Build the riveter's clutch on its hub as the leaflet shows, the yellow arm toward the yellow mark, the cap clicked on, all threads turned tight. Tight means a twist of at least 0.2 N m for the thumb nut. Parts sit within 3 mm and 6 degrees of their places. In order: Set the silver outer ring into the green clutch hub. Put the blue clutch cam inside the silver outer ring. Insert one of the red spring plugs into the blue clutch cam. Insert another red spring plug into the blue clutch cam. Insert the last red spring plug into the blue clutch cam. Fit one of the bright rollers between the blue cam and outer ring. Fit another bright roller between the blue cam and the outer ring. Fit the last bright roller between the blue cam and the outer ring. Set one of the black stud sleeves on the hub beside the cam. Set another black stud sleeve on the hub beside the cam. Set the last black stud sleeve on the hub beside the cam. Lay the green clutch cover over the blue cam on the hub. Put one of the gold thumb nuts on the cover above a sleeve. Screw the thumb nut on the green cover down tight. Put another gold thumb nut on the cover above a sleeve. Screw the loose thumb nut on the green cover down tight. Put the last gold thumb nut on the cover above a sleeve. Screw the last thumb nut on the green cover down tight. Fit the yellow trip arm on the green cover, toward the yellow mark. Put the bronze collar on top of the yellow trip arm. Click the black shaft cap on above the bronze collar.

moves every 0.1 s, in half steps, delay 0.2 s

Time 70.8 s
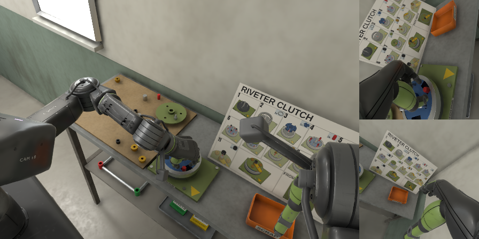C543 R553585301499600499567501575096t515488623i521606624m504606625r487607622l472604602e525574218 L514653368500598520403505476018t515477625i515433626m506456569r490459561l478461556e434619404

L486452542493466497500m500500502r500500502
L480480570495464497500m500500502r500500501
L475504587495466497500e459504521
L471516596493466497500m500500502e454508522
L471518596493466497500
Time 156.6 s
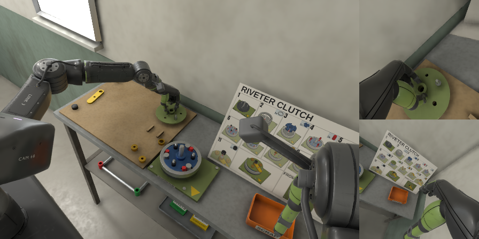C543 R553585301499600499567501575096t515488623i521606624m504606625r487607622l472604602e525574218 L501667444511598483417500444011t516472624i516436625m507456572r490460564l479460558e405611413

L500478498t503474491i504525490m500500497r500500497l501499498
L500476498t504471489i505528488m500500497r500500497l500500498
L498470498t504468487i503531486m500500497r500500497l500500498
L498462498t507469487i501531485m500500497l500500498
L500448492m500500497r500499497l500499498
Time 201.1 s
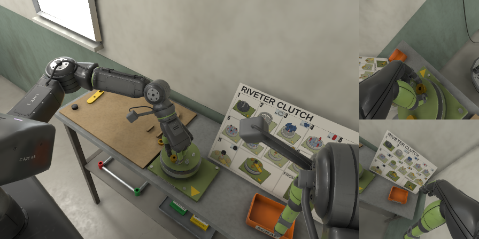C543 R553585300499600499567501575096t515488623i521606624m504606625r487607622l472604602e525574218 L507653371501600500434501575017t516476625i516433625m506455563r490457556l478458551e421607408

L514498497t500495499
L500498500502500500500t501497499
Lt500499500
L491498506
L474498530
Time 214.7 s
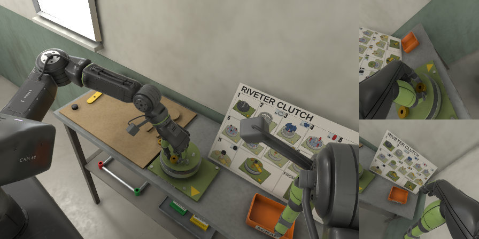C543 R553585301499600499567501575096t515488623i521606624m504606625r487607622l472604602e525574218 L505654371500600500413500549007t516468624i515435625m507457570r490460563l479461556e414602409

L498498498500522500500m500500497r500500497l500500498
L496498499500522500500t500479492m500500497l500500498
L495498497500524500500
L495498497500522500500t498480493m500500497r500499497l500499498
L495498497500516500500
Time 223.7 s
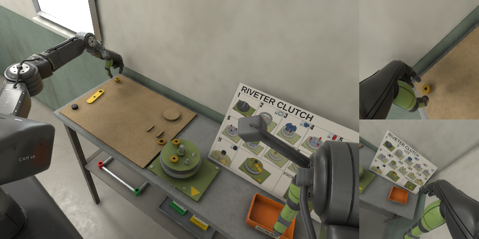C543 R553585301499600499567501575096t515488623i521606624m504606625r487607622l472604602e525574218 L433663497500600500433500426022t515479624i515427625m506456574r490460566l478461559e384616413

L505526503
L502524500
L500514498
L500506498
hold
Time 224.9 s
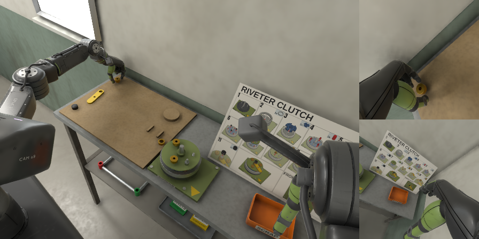C543 R553585301499600499567501575096t515488623i521606624m504606625r487607622l472604602e525574218 L433671498499600499434499425017t515476624i515431625m506456574r490460566l478461559e387620413

L500498498t499496500i500505500
Lt499496500i500505500
Lt500499500i500502500
Lt501493498i501508498m500500499r500500499
Lt501486496i502514495m500500497r500500497l501500497
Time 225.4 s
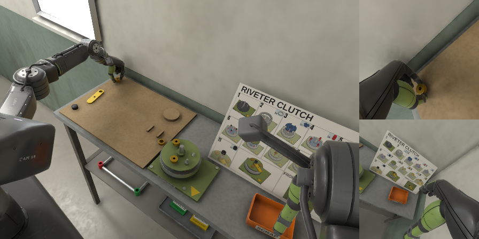C543 R553585301499600499567501575096t515488623i521606624m504606625r487607622l472604602e525574218 L434671498499600499434499425012t515472625i515435626m506456574r490460566l478461559e387620413

L498494498t502483495i503517494
L500480498m500500497r500500497
L503464493t502482495i502516495m500500497r500500497l501500498
L521464471i502516495m500500497l501499498e472474494
L540470445t502487497i501511497m500500497r500500497l500500498e455472491
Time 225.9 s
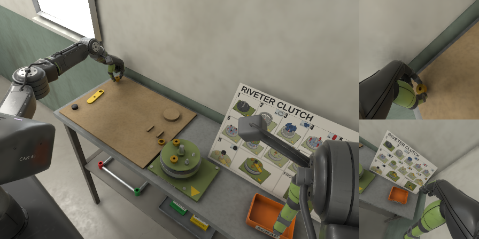C543 R553585301499600499567501575096t515488623i521606624m504606625r487607622l472604602e525574218 L434666497499600499434499425010t515471624i515437625m506456570r490460561l479460555e386619413

L552474426t502490497i502510497m500500497l500500498e452476487
L559478418t502488497i502512497m500500497r500499497l500500498e465478489
L560480416500500498500t502486496i502514496m500500497l500499498e476478491
L562480414t502484495i502515495m500500497r500499498
L562480414t502483494i502517494r500499498l500499499
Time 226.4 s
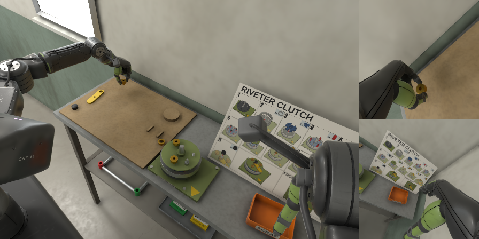C543 R553584301499600499567501575096t515488623i521606624m504606625r487607622l472604602e525574218 L448661479500600500434500425010t515471624i516437626m507456565r490459558l479460553e376612410

L564478415t502483495m500499498l500499499
L562480416r499499499
L562480414r499498499e521478502
L560480416e525474501
L562480416e533474501
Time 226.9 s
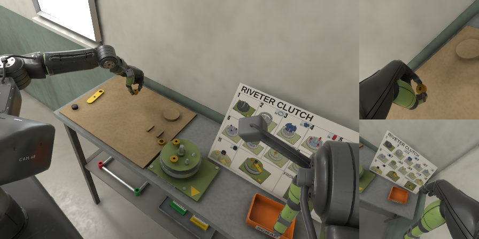C543 R553585301499600499567501575096t515488623i521606624m504606625r487607622l472604602e525574218 L465656456500600500434500425010t515471624i515437625m507455563r490458556l478458551e378607410

L560480416
L560480416
L560480416
L560480416e556472496
L560480416e562468493
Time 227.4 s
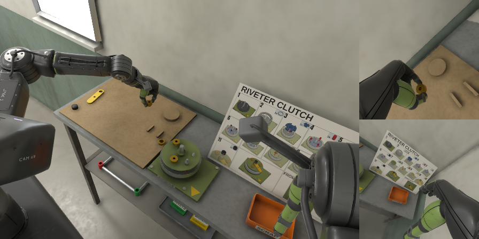C543 R553585301499600499567501575096t515488623i521606624m504606625r487607622l472604602e525574218 L482651432500600500434500425010t515471624i515437625m507455562r490457556l478458551e389601411

L560482416t502485496i502514496e567472490
L560480416t503483495i503515495e571476487
L560480416t502485496i502514496e574476482
L560480416t502487496i502512496e575474476
L558482416t502489497i501511497e576476472
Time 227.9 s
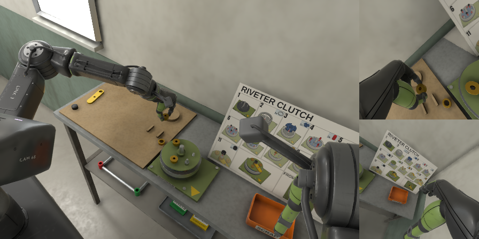C543 R553585301499600499567501575096t515488623i521606624m504606625r487607622l472604602e525574218 L500646409500600500434500425010t515471624i516437625m507455562r490457556l478458551e408593407

L558480416t502492498i501507498e577480468
L559480418502500498500e576480462
L557490419t501492498m500500501r500500501
L551500424i501508498
L533522450
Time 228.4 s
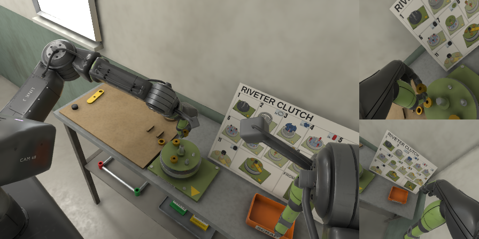C543 R553585300499600499567501575096t515488623i521606624m504606625r487607622l472604602e525574218 L517642386500600501434501425011t516471624i515436625m507455563r490457556l478458551e430588398

L512538479
L499530496
L496514501
hold
Lt500493499
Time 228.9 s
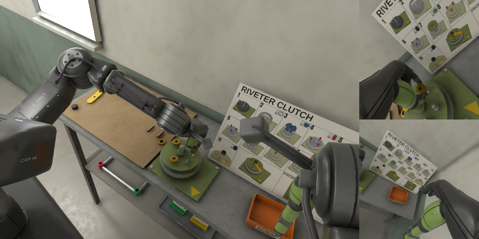C543 R553585301499600499567501575096t515488623i521606624m504606625r487607622l472604602e525574218 L522649380500600500434501425011t516471624i515436626m507455563r490457557l478458551e437591395

hold
hold
hold
hold
L496498501
L495498503
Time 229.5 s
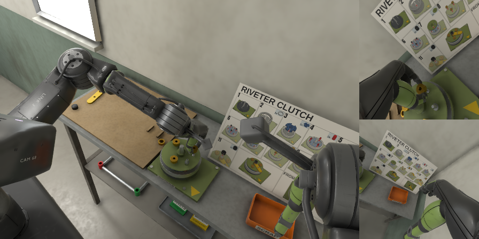C543 R553585301499600499567501575096t515488623i521606624m504606625r487607622l472604602e525574218 L522649380500600500434501425011t516471625i515436625m507455563r490457557l478458551e437591395

hold
hold
hold
L499498496
L501500494
L501502494
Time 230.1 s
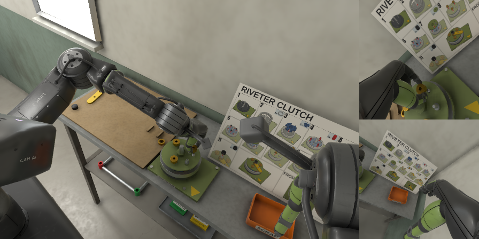C543 R553585301499600499567501575096t515488623i521606624m504606625r487607622l472604602e525574218 L522649379500600500434501425011t516471625i515436625m507455563r490457557l478458551e437591395

L499504496
L498506500e502496498
L496508501
L496506501
L496508501
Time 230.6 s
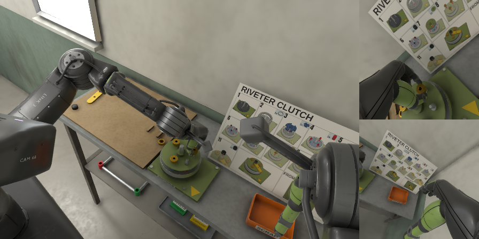C543 R553585301499600499567501575096t515488623i521606624m504606625r487607622l472604602e525574218 L522651379500600500434501425011t516471625i515436625m507455563r490457557l478458551e437591395

hold
L498500498
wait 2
Lt500494498i501506498
Lt500498500i500502500
Lt500501500i500499500
L497500505t500504500i500497500
L494500528t500504500i500497500
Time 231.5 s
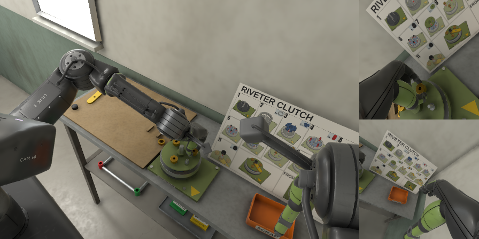C543 R553585300499600499567501575096t515488623i521606624m504606625r487607622l472604602e525574218 L522653379500600500434501425012t515472625i515434626m507455563r490457557l478458551e438591395

L490500551
L492498540500500500500
hold
L498498500m500501503r500500502l500501501
L498498498500500500500t500499500m500501507r500502506l501503503
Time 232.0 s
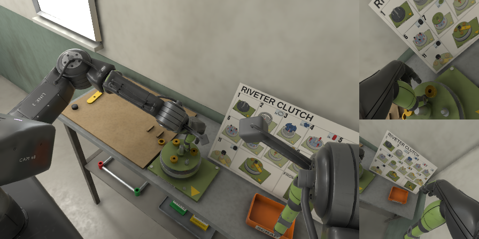C543 R553585301499600499567501575096t515488623i521606624m504606625r487607622l472604602e525574218 L521653386500600500434500425018t515476625i515431626m507455563r490457557l478458551e434593398

L493498495m500502505r500501504l501502505
L474496473m500502504l500501503
L461496449m500501503r500502504l500500502
L493498436l500500502e526486476
L539500443t497504500m500500502r500501503e557496459
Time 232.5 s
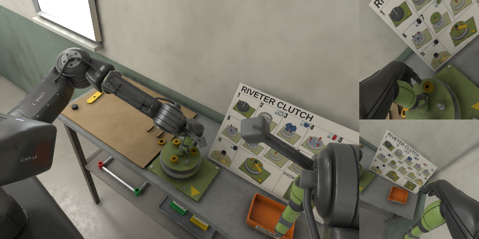C543 R553585301499600499567501575096t515488623i521606624m504606625r487607622l472604602e525574218 L517653380500600500434500425012t518471624i515431626m507458570r490459562l478461556e433592398

L565500480i501506499m500499502l501500502e554510466
L556500523t505501500i502512498l501500502e528518488
L502498559i501504499r500500501e481508518
L449498560i500501500m499499501
L428498519i500499500l500500501
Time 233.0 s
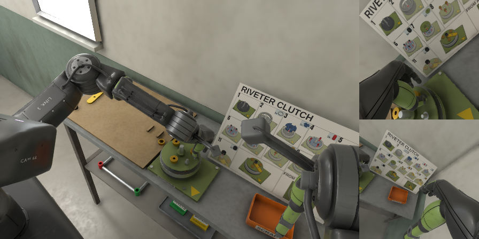C543 R554585300499600500567501575096t515488623i521606624m504606625r487607622l472604602e525574218 L527653380499600500434499425015t519475624i515433625m507457573r490460565l479461559e440593394

L438498476t492495500
L494498442t495496500
L547500443e561498459
L571500477t498499500i501503500e556506464
L557500521t504501500i502510499
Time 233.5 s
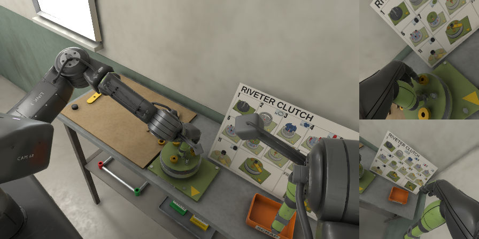C543 R552584302499600499566501575096t515488623i521606624m504606625r487607622l472604602e525574219 L520653376500600501435501424019t511474624i514423626m506456574r490460566l478461560e439591394

L502498557
L447498560i500501500
L426498520
L438498476t491495499e473482508
L496498442t495496499e526484476
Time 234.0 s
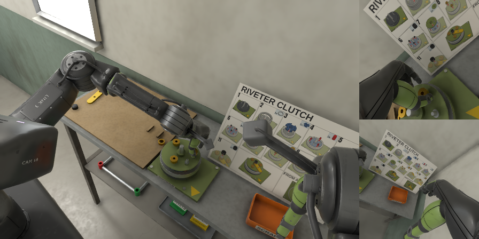C543 R553585300499600499567501575096t515488623i521606624m504606625r487607622l472604602e524574218 L519653383500600500434500425019t519478625i515432625m506456574r490460566l478461560e434593398

L547500441t495499500e561498459
L569500477t498500500e553512469
L557500521i502510499e528518488
L502498557e481510518
L447498560i500501500e445498538
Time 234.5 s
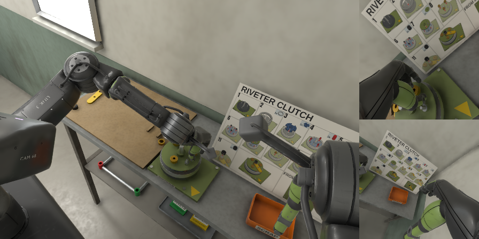C543 R554585300499600499567501575096t515488623i521606624m504606625r487607622l472604602e525574218 L528653379499600500434500425015t515474624i516432625m506456574r490460566l478461560e442593392

L426498520t496500500
L438498478t491495500
L496498442t495496500
L547500441t494499500
L569500477t498500500e554508466
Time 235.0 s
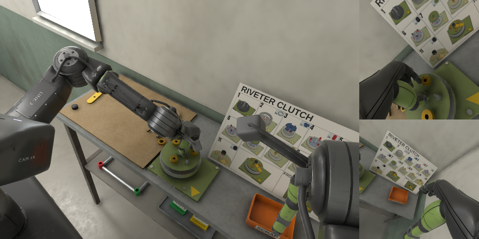C543 R552584301499600499566501575096t515488623i521606624m504606625r487607622l472604602e525574218 L517653378500600501435501424017t516475625i514429626m506456574r490460566l478461560e435591396

L555500521i502510498
L502498557t503502500i500503499
L449498560
L428498519i499499501
L438498476t492495500e473480508
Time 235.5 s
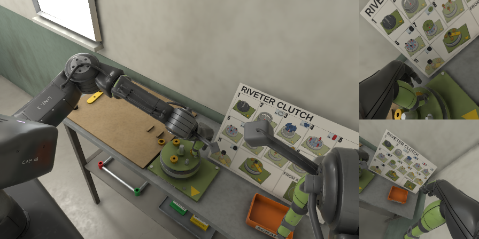C543 R554585300499600500567501575096t515488623i521606624m504606625r487607622l472604602e525574218 L524653382500600499433500425021t526480625i515432625m506456574r490460566l478461560e437593396

L494498442t495495499e524484477
L547500441t494499500e559498459
L569500477t497500500i501504499e555514468
L556500523t504502500i502511498e526516488
L502498559t504502500i501504499
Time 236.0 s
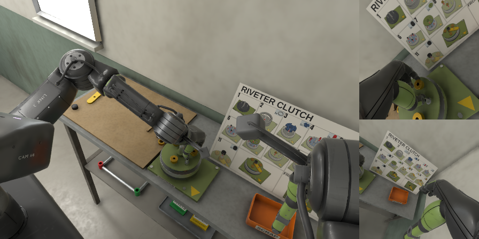C543 R553585301499600499567501575096t515488623i521606624m504606625r487607622l472604602e525574218 L526654376499600500434500425015t513473624i515430626m506456574r490460566l478461560e441592392

L447496558t502501500i500501500
L426496520
L438498476t488495500
L496498442t494496499e524488479
L547500441e561498459
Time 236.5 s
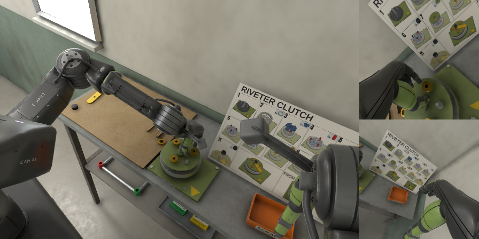C543 R552584301499600499567501575096t515488623i521606624m504606625r487607622l472604602e524574218 L516653380500600500434500425015t518474624i515432625m506456574r490460566l478461560e433592398

L569500477t499500500e554510466
L555500521t505501501i502510499e526516488
L500498557t503502501i500503500e480510521
L452496563e445500540
L453498547
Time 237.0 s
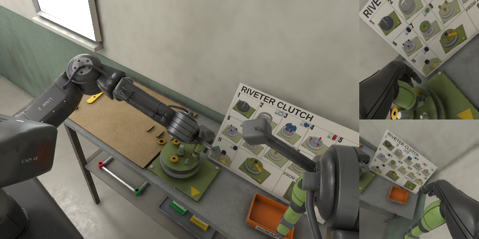C543 R554585300499600500567501575096t515488623i521606624m504606625r487607622l472604602e525574218 L526653381500600499433500425018t524477625i515432626m506456574r490460566l478461560e440593394

Lt491494500i500500499
L496500511t492489498
Lt495494499
Lt498499499i500499500
Lt501501500
